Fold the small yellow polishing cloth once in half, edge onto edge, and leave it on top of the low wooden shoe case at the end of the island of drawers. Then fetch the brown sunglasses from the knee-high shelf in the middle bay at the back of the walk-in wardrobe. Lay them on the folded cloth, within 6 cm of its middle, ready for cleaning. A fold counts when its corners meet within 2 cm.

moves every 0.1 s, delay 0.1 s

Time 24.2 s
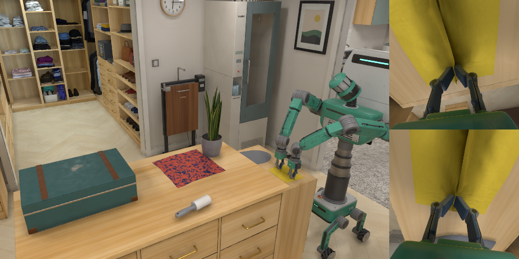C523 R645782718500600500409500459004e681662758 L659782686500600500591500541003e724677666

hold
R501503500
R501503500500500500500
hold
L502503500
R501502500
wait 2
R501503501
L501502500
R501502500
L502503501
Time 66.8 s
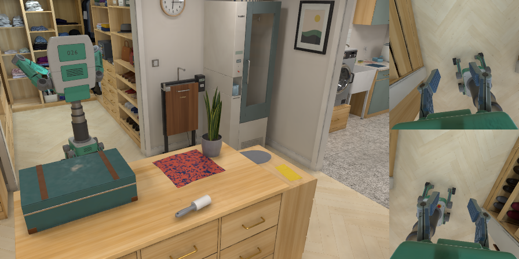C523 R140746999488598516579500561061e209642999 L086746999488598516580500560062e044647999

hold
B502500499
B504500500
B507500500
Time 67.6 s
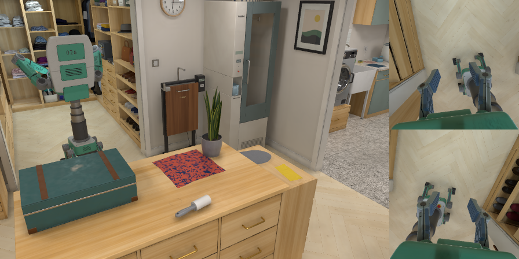C523 R137746999488598517580500560061e206643999 L083746999488598517580500560062e041647999

B526499499
B529499500
B532499500
B536498499
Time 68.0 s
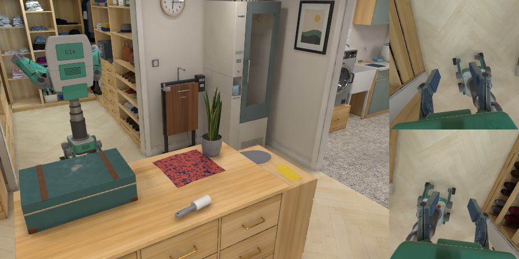C523 R130746999488598516580500560061e198643999 L076746999488598517580500560062e032647999

B539498498
B542498499
B545498499
B548498499
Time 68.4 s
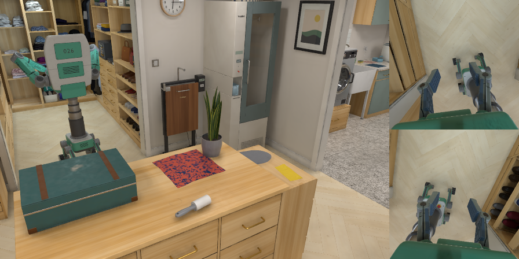C523 R122746999488598516580500560061e191643999 L068746999488598517580500560062e025647999

B550498498
B553497498
B556497498
B559497498
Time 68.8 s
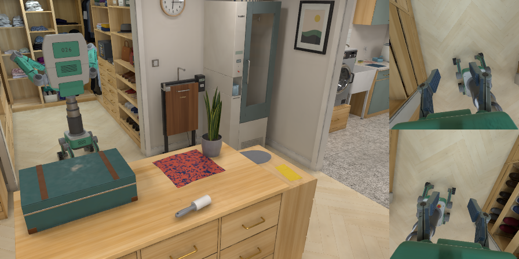C523 R109746999488598517580500559061e176643999 L054746999488598517581500559062e009647999

B560498498
B562498499
B564497499
B566497498
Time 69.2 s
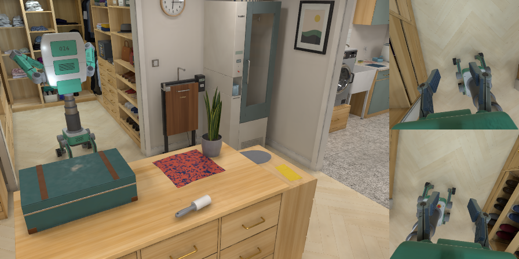C523 R094746999488598517581500559061e161643999 L039746999488598517581500559062e000647999

B568497498
B570497498
B570496498
B571496498
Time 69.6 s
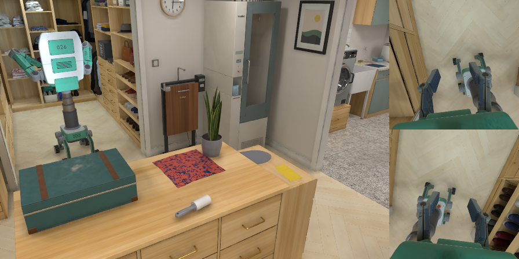C523 R080746999488598517581500559061e149643999 L025746999488598517581500558062e000647999

B573497498
B574497498
B575497498
B574497498
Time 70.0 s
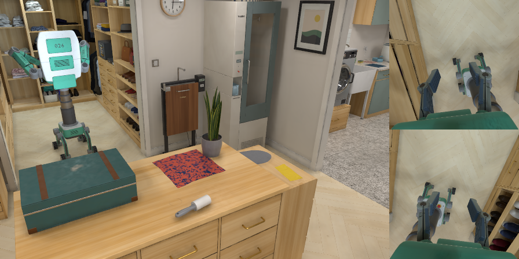C523 R061746999488598517581500558061e128643999 L006746999488598517582500558062e000647999

B575496497
B575496497
B575496498
B575497498
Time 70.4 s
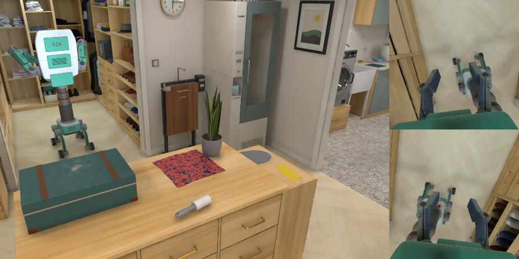C523 R046746999488598517582500557061e116642999 L000746999488598517582500557062e000647999

B574497498
B575497498
B573496498
B571497498
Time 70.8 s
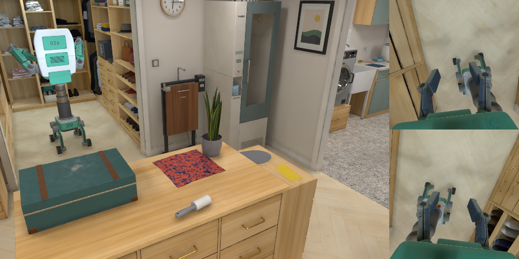C523 R027746999488598517582500557061e095642999 L000746999488598517582500557062e000647999

B570497498
B570497498
B568497498
B566497498
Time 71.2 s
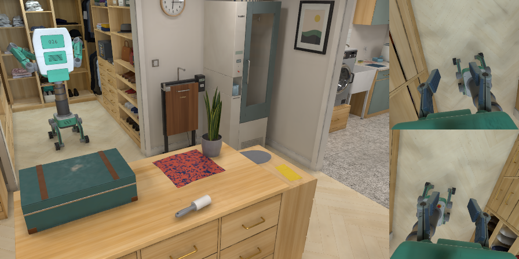C523 R011746999488598517583500556061e079642999 L000746999489598517583500556062e000647999

B564497498
B563497498
B561497498
B558497498
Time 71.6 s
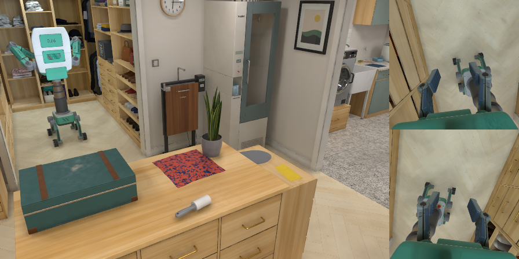C523 R000746999489598517583500556061e065642999 L000746999489598517583500555062e000647999

B556497499
B553498499
B550498498
B548498498
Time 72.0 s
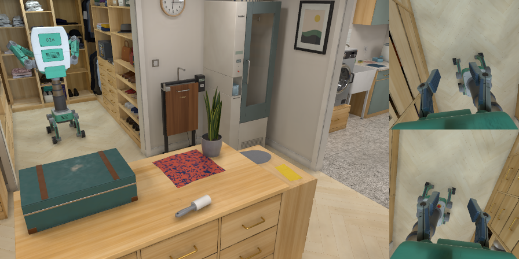C523 R000746999489598517583500556061e056642999 L000746999489598517583500555062e000647999

B545498499
B542498499
B539498499
B536498499
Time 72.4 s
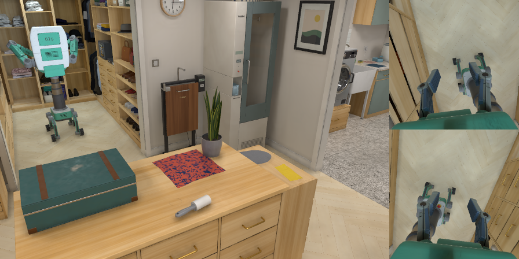C523 R000746999489598517583500555061e044642999 L000746999489598517584500555062e000647999

B532499499
B529499499
B526499499
B522499500
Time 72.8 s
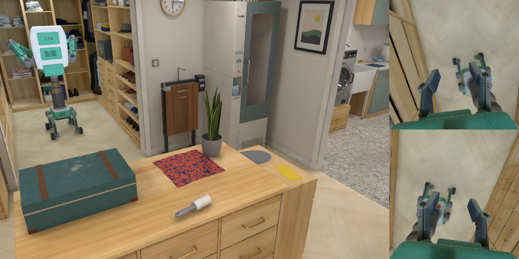C523 R000746999489598517584500555061e038642999 L000746999489598517584500555062e000647999

B518499500
B515499499
B512500499
B508500500
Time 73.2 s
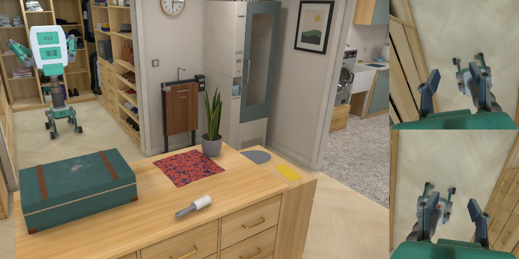C523 R000746999489598517584500555061e035642999 L000746999489598517584500554062e000647999

B504500500
hold
hold
hold
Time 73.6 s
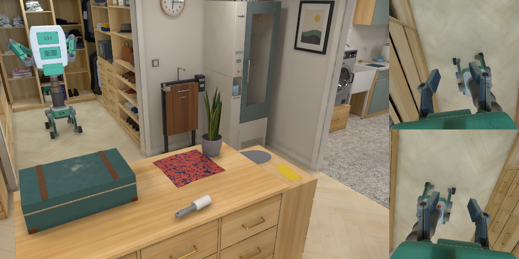C523 R000746999489598517584500555061e034642999 L000746999489598517584500554062e000647999

hold
hold
B503500500
B508500500
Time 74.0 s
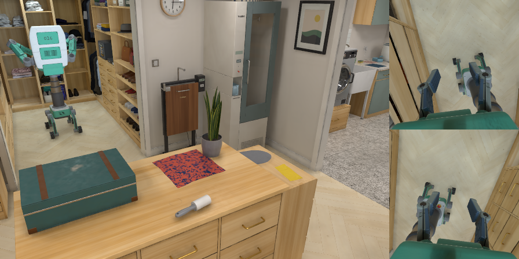C523 R000746999489598517584500555061e034643999 L000746999489598517584500554062e000647999

B513500499
B519500499
B525499499
B531499499
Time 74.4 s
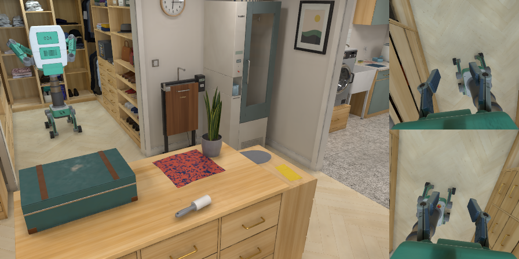C523 R000746999489598517584500555061e031643999 L000746999489598518584500554062e000647999

B536499499
B541500499
B545500498
B549499498
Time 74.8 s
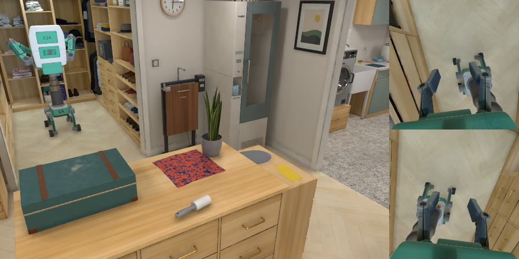C523 R000746999489598517584500554061e021643999 L000746999489598518584500554062e000647999

B554499498
B558499498
B561499497
B563499497
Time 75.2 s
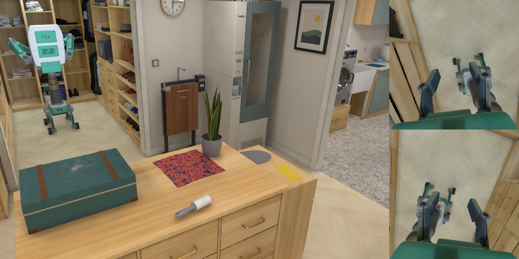C523 R000746999489598517584500554061e012643999 L000746999489598518585500553062e000647999

B567499497
B569499498
B570499498
B572499497
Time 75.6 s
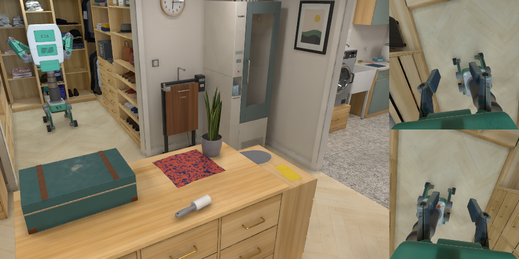C523 R000746999489598517585500553061e000643999 L000746999489598518585500553062e000647999

B573498497
B572498497
B573499497
B572499497
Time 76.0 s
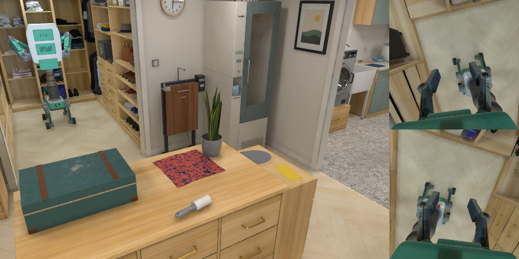C523 R000746999489598518585500552061e000643999 L000746999489598518586500552062e000647999

B571499497
B570499497
B567499498
B565499498
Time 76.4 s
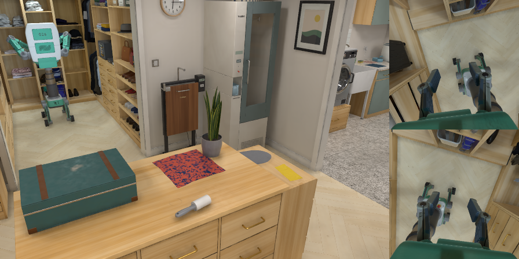C523 R000746999490598518586500551061e000642999 L000746999490598518586500551062e000647999

B562499497
B559499497
B555499498
B551499498
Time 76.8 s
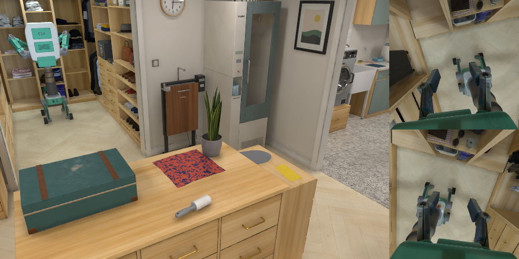C523 R000746999490598518586500551061e000642999 L000746999490598518586500550062e000647999

B546499498
B542499499
B538500499
B532500499
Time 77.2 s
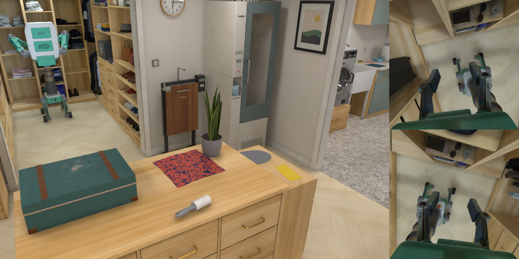C523 R000746999490598518586500550061e000642999 L000746999490598518587500550062e000647999

B527500499
B521499499
B516499499
B510500500
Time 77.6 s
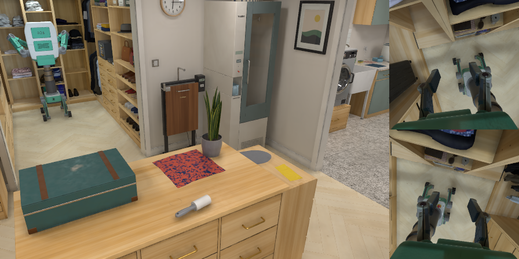C523 R000746999490598518587500550061e000642999 L000746999490598518587500550062e000647999

hold
hold
hold
hold
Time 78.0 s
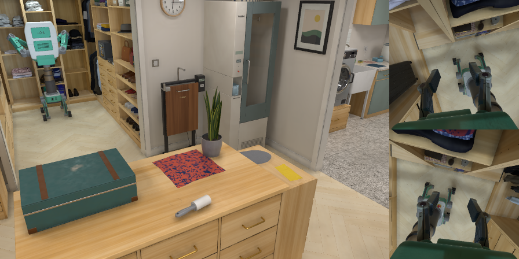C523 R000746999490598518587500550061e000642999 L000746999490598518587500550062e000647999

hold
hold
hold
R499511499501502501505
